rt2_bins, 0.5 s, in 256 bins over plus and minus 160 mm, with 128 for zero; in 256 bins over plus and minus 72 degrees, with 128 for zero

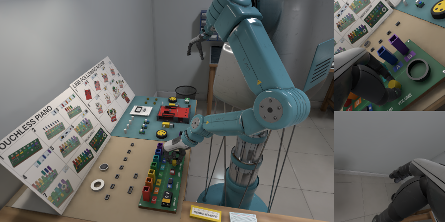R 543 -165 255, 0 0 -100, 100 0 0, 96, tips 15 -12 123, 21 106 124, 4 106 125. L 105 371 38, -2 0 -100, -75 -66 2, 6, tips 16 -32 124, 16 -61 125, 7 -45 63. Base. Camera -376 774 668, 67 -52 -53, -62 -78 -2

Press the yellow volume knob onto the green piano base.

0 128 128 128 128 128 128 0 128 128 128 128 128 128 128 128 128 127 128 120 128 128 128 255 129 115 122 131 141 121 128 128 128 128 128 128
